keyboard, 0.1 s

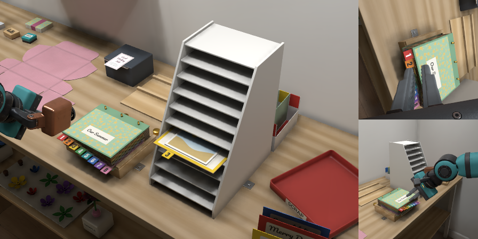R -347 722 910, 32 75 58, 45 -66 60, 11. Base. Camera 884, -1 62 78, 100 2 0

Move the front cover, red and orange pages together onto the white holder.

> a1 f6 s2 i4 l2
